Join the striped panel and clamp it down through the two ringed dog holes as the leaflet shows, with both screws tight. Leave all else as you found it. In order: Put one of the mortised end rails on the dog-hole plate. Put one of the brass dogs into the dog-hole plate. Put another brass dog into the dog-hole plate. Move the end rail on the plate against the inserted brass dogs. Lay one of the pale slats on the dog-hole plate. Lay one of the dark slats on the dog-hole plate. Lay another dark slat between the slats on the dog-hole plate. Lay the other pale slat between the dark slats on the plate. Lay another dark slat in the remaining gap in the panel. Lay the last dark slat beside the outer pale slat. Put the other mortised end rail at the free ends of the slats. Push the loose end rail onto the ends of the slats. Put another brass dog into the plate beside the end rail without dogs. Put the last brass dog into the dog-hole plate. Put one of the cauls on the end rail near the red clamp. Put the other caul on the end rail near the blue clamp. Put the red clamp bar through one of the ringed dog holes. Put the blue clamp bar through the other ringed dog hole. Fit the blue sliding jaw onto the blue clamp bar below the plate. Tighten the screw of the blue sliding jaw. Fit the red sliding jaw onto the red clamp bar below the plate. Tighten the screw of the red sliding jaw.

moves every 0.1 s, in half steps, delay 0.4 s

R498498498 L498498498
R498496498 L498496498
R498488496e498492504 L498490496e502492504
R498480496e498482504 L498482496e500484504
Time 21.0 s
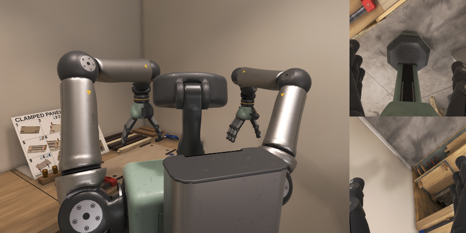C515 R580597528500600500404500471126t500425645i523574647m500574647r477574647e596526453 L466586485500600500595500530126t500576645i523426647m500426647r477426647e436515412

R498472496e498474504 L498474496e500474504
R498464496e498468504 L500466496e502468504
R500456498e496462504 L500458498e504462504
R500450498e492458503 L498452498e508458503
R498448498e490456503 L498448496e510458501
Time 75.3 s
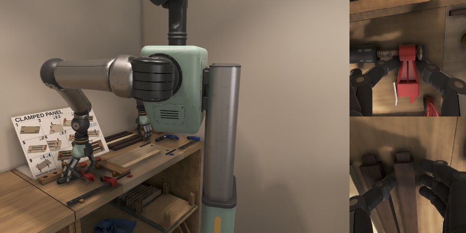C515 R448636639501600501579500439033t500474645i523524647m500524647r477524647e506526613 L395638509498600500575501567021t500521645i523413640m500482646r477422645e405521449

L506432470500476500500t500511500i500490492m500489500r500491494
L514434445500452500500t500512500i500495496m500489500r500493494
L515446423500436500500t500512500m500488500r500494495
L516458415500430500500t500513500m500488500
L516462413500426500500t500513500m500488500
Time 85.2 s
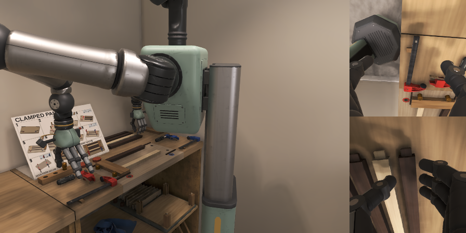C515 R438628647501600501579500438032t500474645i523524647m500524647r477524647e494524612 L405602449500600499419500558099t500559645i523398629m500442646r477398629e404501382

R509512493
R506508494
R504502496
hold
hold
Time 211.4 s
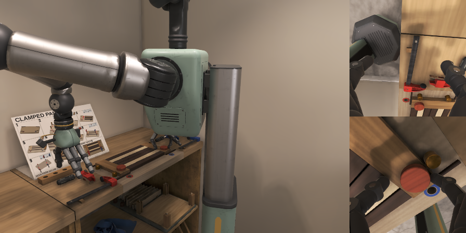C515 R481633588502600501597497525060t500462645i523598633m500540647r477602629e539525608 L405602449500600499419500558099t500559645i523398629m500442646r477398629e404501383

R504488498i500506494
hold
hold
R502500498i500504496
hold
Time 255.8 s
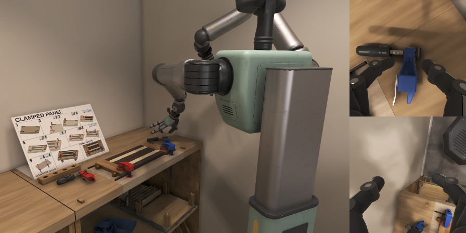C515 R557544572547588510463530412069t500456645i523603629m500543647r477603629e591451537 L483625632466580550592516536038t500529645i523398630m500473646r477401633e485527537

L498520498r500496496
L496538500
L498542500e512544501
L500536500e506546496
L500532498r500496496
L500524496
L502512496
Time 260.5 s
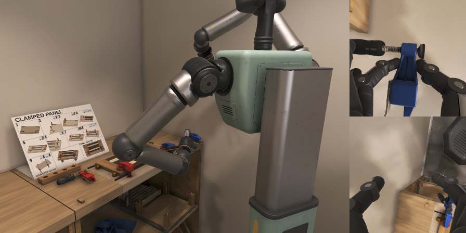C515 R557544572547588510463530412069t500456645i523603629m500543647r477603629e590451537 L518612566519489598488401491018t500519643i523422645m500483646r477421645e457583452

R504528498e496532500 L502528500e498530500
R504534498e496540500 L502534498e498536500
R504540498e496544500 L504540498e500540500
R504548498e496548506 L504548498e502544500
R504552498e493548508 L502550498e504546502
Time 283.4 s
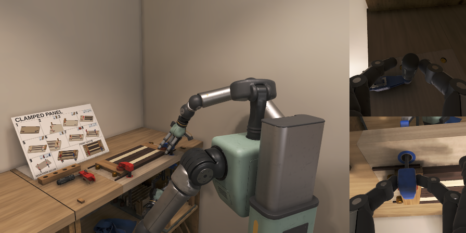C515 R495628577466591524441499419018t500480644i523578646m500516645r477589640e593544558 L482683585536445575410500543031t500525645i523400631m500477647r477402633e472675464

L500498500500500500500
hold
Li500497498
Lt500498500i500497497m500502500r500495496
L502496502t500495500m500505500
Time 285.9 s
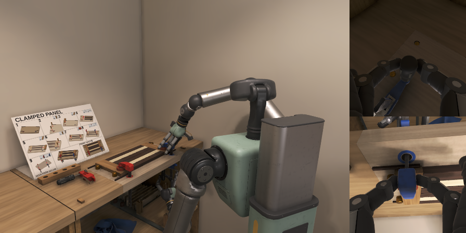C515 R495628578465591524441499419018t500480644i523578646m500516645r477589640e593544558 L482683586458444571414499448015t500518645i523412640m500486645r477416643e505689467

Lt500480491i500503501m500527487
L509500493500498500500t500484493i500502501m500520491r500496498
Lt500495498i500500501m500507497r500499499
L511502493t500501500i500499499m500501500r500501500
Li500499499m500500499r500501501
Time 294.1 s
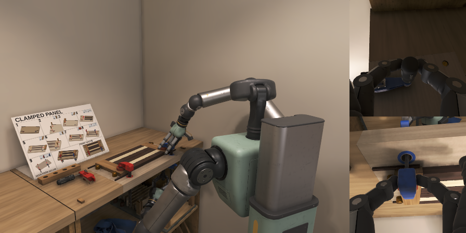C515 R495628577466591524441499419018t500481644i523578646m500516645r477589640e593544558 L483683586528445579406500533013t500519645i523406637m500488644r477406637e473676462

L509500491502412502500t500478489i500502501m500526486r500505503
L509500491502416500500i500502501r500505502
L511500489500448500500t500479490i500502501m500526487r500503501
L509500487500478500500r500503501
Li500502501m500525487r500504502
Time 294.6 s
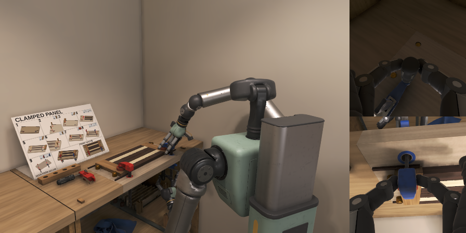C515 R495628577466591524441499419018t500481644i523578646m500516645r477589640e593544558 L483683587458444572414499449013t500519645i523415642m500488644r477415642e507689466

hold
Lt500484493m500520490r500502501
L509500489t500495498m500508497r500499499
Lt500501500i500499500m500501500r500498499
L509500489m500501500
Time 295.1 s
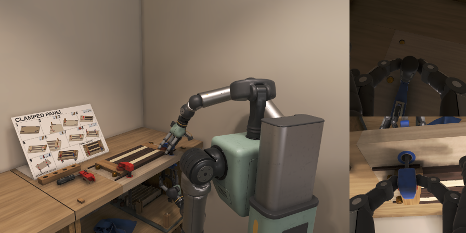C515 R495628577466591524441499419018t500481644i523578646m500516645r477589640e593544558 L483683586442445560428499431014t500518645i523417643m500486645r477421645e519689475

Lt500501500m500502499
Lt500501500
L500500500500506500500t500503500m500501498
L496498498500536500500t500506500i500495497m500497499r500493496
L492498495500568500500t500506499i500494496m500495499r500486492
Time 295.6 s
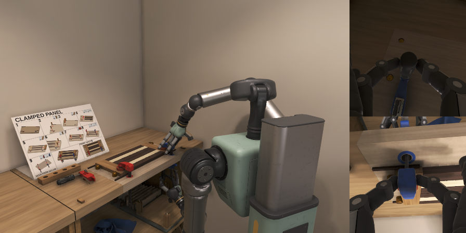C515 R495628577465591524441499419018t500481644i523578646m500516645r477589640e593544558 L484683585442444560429499430021t500520645i523416643m500482647r477419644e520689474

L492500493500582500500t500503500i500487491m500495501r500485490
L494500496500586500500t500501500r500487491
L494500500500588502500i500491493r500491493
L492498501500588502500t500499500r500494495
L492500503500586502500i500496497r500497497
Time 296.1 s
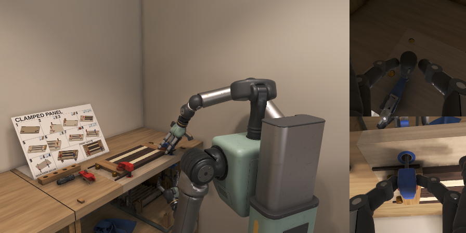C515 R495628577466591524441499419018t500481644i523578646m500516645r477589640e593544558 L483683584470444578407500464030t500526645i523411640m500478645r477408637e498688460

L492500503498586502500i500495496r500498498
L492500505498588500500
L492498505500580500500i500496497
L496496504500550500500i500496497
hold
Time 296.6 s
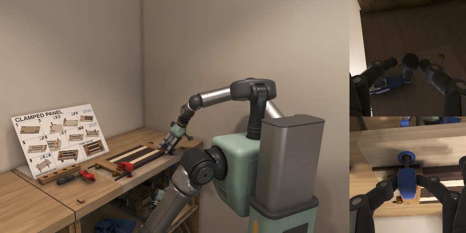C515 R495628577466591524441499419018t500481644i523578646m500516645r477589640e593544558 L482683585536444575410500543031t500525645i523403634m500477646r477398630e472676463

hold
L500496500500500502500
hold
Lt500498500m500501501
L504498500t500495500m500504501
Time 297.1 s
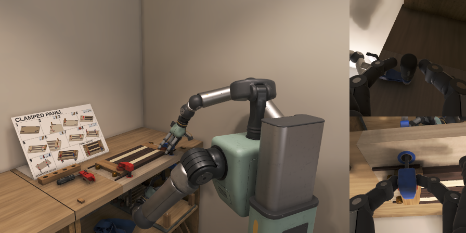C515 R495628577466591524441499419018t500481644i523578646m500516645r477589640e593544558 L482683585561444556433501574030t500525645i523398630m500477646r477398629e469671478

L504496502t500495500m500505500
Lt500495500m500506500
L502498500t500495500m500506500
Lt500499499m500502499
Lt500491496i500503502m500514494r500503502
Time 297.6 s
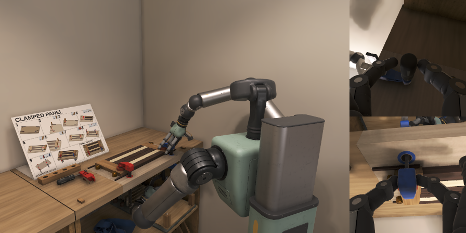C515 R495628577466591524441499419018t500481644i523578646m500516645r477589640e593544558 L482683585561445556433500574024t500522645i523398629m500480647r477398629e469670478

Lt500483493i500506505m500525488r500506505
L502498498500494500500t500479490i500506505m500530484r500506505
L504500496500464500500t500476489i500506505m500533481r500506505
L506500494500432500500i500506505m500533481r500506505
L507500492500418500500t500475488i500507505m500533481r500507505
L507498490500414500500i500507504m500532483r500507504
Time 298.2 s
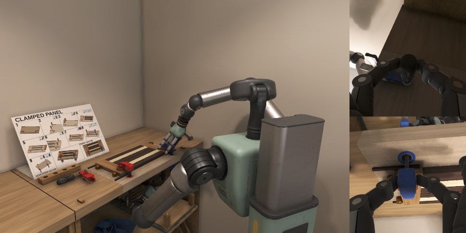C515 R495628577466591524441499419018t500481644i523578646m500516645r477589640e593544558 L482683586561445557432500573016t500519644i523401632m500485646r477402632e469671477

L505498490500412500500i500507504m500530484r500507504
L505498488502412502500i500507504m500529483r500507504e589544486
L505498484502412502500t500476489i500507504m500526485r500507504
L507500482502412500500t500479490i500507503m500523487r500507504
L509500483502410500500t500482492i500505502m500519490r500506503
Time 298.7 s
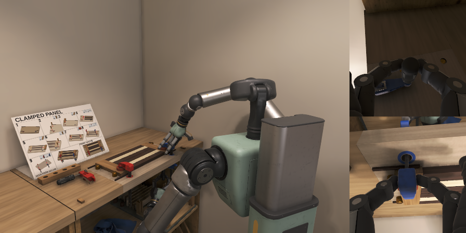C515 R495628578465591524441499419018t500481644i523578646m500517645r477589640e593544558 L483683587521445581403500526012t500519645i523410639m500490644r477410639e476678460

L511500481502416502500t500485493i500504502m500516492
L513500481500446500500t500489494m500513494
L513500483500478500500t500490495m500513494
Lt500490495m500514494
L509498491t500489495m500517492
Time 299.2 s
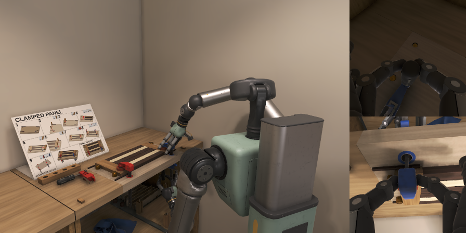C515 R495628578466591524441499419018t500481644i523578646m500517645r477589640e593544558 L482683588453445568418499443009t500516645i523421644m500490644r477421645e514689472

Lt500492496m500515494
L511498491t500497499m500505498
Lt500501500m500500499
L511498491m500500499
Lt500501500m500501499
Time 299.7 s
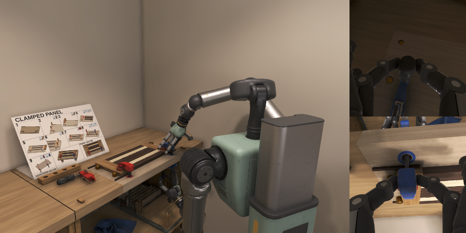C515 R495628577466591524441499419018t500481644i523578646m500516645r477589640e593544558 L482683586442445560429499430015t500517645i523422645m500484646r477422645e519689475

L504500498m500501500
L502500500500506500500t500502500m500499500
L496498498502536500500t500507499i500492496m500495499r500492496
L494498496502568500500t500509499i500486492m500494499r500486492
L492498495500582500500i500481488m500495500r500481488
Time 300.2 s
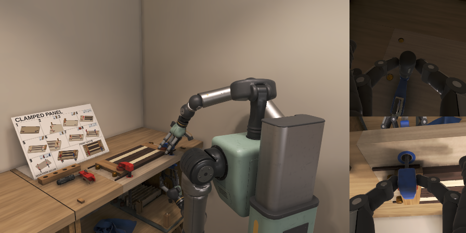C515 R495628577465591524441499419018t500481644i523578646m500517645r477589640e593544558 L484683585442445560429499430021t500519645i523422645m500481647r477422645e520689474

L492500497498586500500t500503500r500487491
L492500499500586502500i500489492r500489492
L492498499500586502500t500499500i500493494r500493495
L492498501500586502500
L490498505500586500500i500497498
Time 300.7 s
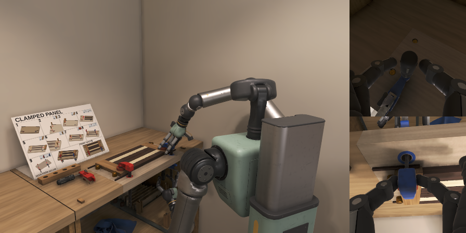C515 R495628577466591524441499419018t500481644i523578646m500517645r477589640e593544558 L483683585477444580404500473034t500528644i523407637m500475646r477407636e491685458

L491498507498586500500r500499499
L492498505498580502500
L494496504500550502500r500498498
hold
hold
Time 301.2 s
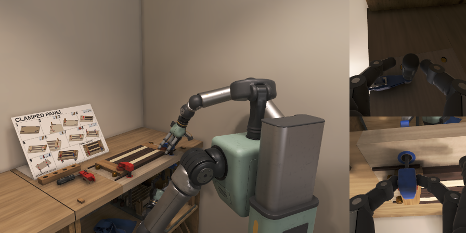C515 R495628577466591524441499419018t500481644i523578646m500517645r477589640e593544558 L482683585542444572414500551035t500527645i523398629m500475647r477399631e470674469

hold
L502496500500500500500t500499500m500502500r500498498
L504496500t500496500m500505500
Lt500492500m500509500
Lt500489500m500505500
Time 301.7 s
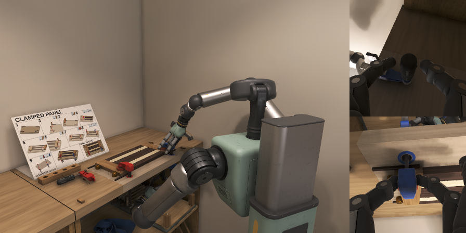C515 R495628577466591524441499419018t500481644i523578646m500516645r477589640e593544558 L481683585561445556433500574035t500527645i523397629m500475647r477399631e469671478

Lt500496500m500505500
L502498500t500501500m500502500
Lt500495498i500502501m500511496r500499499
L504498500500494500500t500486494i500505504m500521490r500502501
L506500498500464500500t500489496i500506505m500516493r500505504
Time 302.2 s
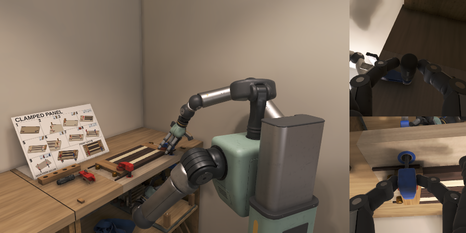C515 R495628577466591524441499419018t500481644i523578646m500517645r477589640e593544558 L482683585561445556433501574021t500521645i523397629m500482647r477400631e469670478

L506500494500432502500t500488496i500506505m500516494r500506505
L507498492500418500500t500487496i500506505m500518493r500505503
L507498492502416500500t500483494i500507505m500520492r500503502
L505498492502414500500t500480492i500507504m500522490r500502502
L505498490500414500500t500477489i500507504m500523488r500505503e587544486
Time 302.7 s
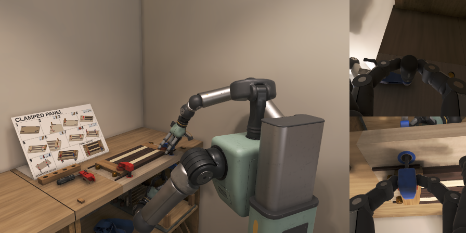C515 R495628577466591524441499419018t500481644i523578646m500517645r477589640e593544558 L483683586545445570416500554016t500520645i523403634m500487645r477407637e470674467

L505498488500412500500t500478490i500507504m500526486r500504502
L507498486502410500500t500479490i500507504m500524486r500501500
L507498484502412502500t500482492i500507504m500521489
L509500485502418502500t500485493i500506503m500518491
L511500485502446500500t500486494i500505502m500518492
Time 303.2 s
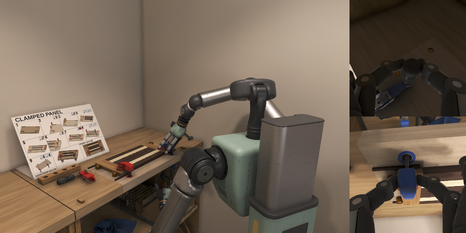C515 R495628578465591524441499419018t500481644i523578646m500517645r477589640e593544558 L483683587489445583401499487011t500519645i523413640m500490644r477413641e484683458

L511500485500478500500t500487494m500518492
Lt500488494
Lm500519491
L509498491t500492496m500515494r500495497
Lt500497499m500506498r500498499
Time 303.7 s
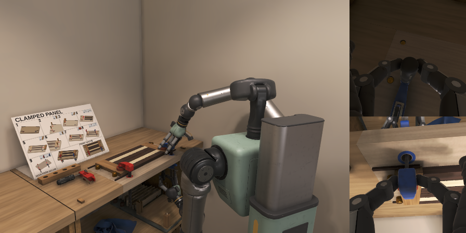C515 R495628578465591524441499419018t500481644i523578646m500517645r477589640e593544558 L482683586443445561428499431014t500518645i523422645m500486646r477417644e518689475

L511500491t500500501m500501500r500501500
Lt500501500m500501499r500501501
Lm500501499
Lt500501500r500503502
L500498498500506500500t500502500i500495498m500499499r500497498
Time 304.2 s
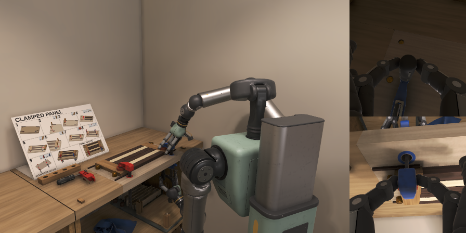C515 R495628577465591524441499419018t500481644i523578646m500517645r477589640e593544558 L483683586442445560429499430018t500518645i523423645m500483647r477415643e519689475

L496498496502536500500t500506499i500489494m500494499r500491494
L494498496502568500500t500508499i500484491m500492499r500486490
L492500493500582500500t500506499i500484490m500494500r500488492
L494500496498586500500t500502500i500486491r500486489
L494500500500586502500i500491493
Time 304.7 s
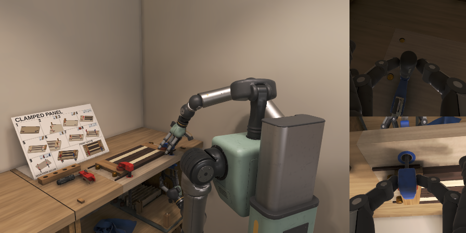C515 R495628577465591524441499419018t500481644i523578646m500517645r477589640e593544558 L484683585449444565421500438024t500522645i523418643m500480647r477416643e513689470

L492498501500586502500i500494495
L490498503500588502500r500493494
L490498503500586500500r500496496
L492498505500586500500r500496496
L494498506498580502500r500498498
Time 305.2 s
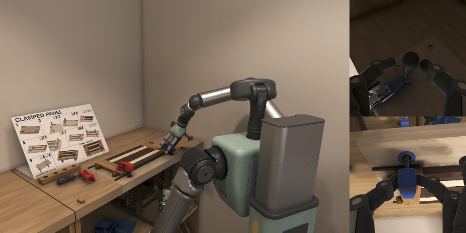C515 R495628577466591524441499419018t500481644i523578646m500517645r477589640e593544558 L483683585510444582401500512035t500527645i523399631m500475646r477402634e479680458

L494496504498550502500
L496496502500518500500
hold
L502496500
L500496500500500502500t500498500m500501500
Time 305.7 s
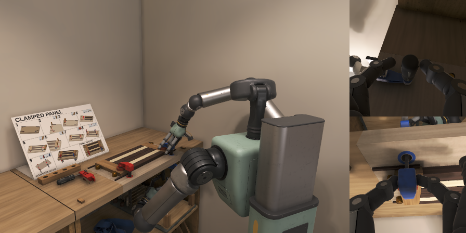C515 R495628577466591524441499419018t500481644i523578646m500517645r477589640e593544558 L481683585560445557431501573034t500527645i523398629m500475646r477397629e469671477

Lt500495500m500505500
L498496498t500492500m500508500
Lt500495500m500510500
Lt500495500m500505500
Lt500501500m500505500
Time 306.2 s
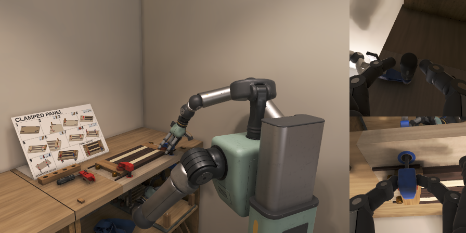C515 R495628577466591524441499419018t500481644i523578646m500517645r477589640e593544558 L481683585561445557433501574033t500526645i523398629m500475646r477397629e469671478

Lt500491497i500502502m500513495r500503502
Lt500481492i500506505m500527486r500506505
L502498498500494500500t500474487m500536478r500506505
L506500498500464500500t500475488i500506505m500535479r500506505
L508500497500432500500t500474488i500506505r500506505
L510500495500418500500t500475488i500507505r500507505
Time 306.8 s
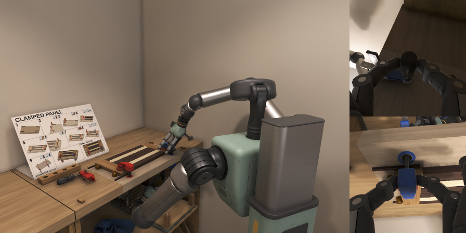C515 R495628577466591524441499419018t500481644i523578646m500517645r477589640e593544558 L481683585561445556433500574019t500520645i523398630m500484646r477399630e468670478

L508500497500414500500m500532483r500507504
L508500497500412500500i500504503r500507504
L508500499500412502500t500473487i500505503m500531484r500507504e589546492
L506498498502412502500r500507504
L506498496502410502500i500502501m500530485r500507504
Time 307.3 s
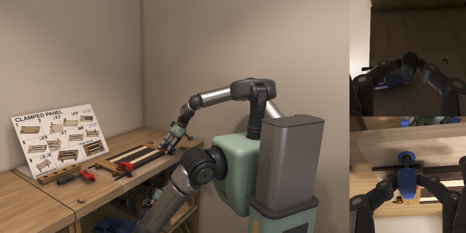C515 R495628577466591524441499419018t500481644i523578646m500517645r477589640e593544558 L482683585528445579406500534016t500520645i523409638m500487644r477408638e472676462

L508498495502410500500i500502501r500507503
L508498495502418500500i500503501
L511500491500448500500m500533482
L511500491500478500500t500476488i500503501m500532482
Lt500477488i500504502m500531483
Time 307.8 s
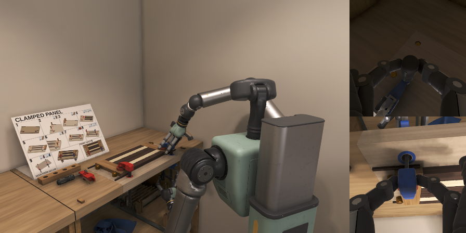C515 R495628578465591524441499419018t500481644i523578646m500517645r477589640e593544558 L483683587458445572414499449014t500518645i523414642m500487644r477420644e506689467

Lt500478489i500505502m500530484
Lt500483492i500503501m500523489
L511500487t500494498i500499499m500508497
Lt500501500i500496498m500501500
L511500489i500497499m500501500
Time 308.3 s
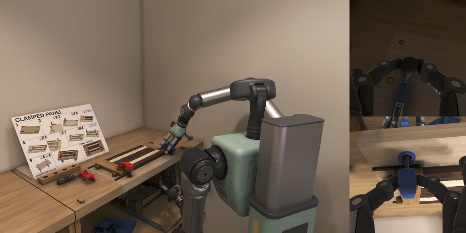C515 R495628578466591524441499419018t500481644i523578646m500517645r477589640e593544558 L482683587442445560428499430013t500518645i523420644m500487644r477423645e518689475

Lt500501500m500502499
hold
L502498498500506500500t500503499i500499499m500501498r500498499
L496498496500536500500t500506499i500492496m500497499r500490495
L492498493502568500500t500506499i500487492m500495500r500486493
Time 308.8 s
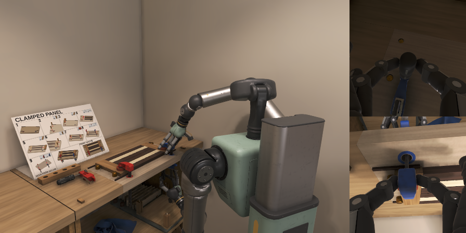C515 R495628577465591524441499419018t500481644i523578646m500517645r477589640e593544558 L483683585442445560429499430021t500520645i523418643m500482646r477423645e519689475

L492500493500584502500t500504500i500485490m500494501r500483490
L494500496500586502500t500501500i500488491r500485490
L492498497500588500500i500491493m500499501r500489492
L492498499500588500500
L490500501500586502500r500497497
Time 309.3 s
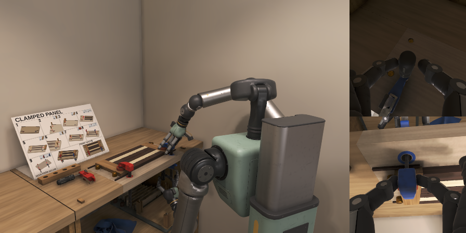C515 R495628577466591524441499419018t500481644i523578646m500516645r477589640e593544558 L483683584471444578407500464030t500525645i523407637m500478646r477409638e497687460

L490500503500586502500i500499499
L490498505500586502500i500499499r500499499
L490498505498580500500
L494496502498550500500r500497498
L498494500500518502500r500496497
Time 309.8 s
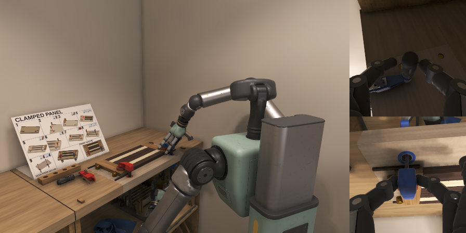C515 R495628577466591524441499419018t500481644i523578646m500517645r477589640e593544558 L482683584529444578406500535031t500525645i523398630m500476647r477399631e475678459

Lr500498498
L502498500
L502498500500500500500t500499500m500502500
L506498504t500495500m500505500
L508496507t500492500
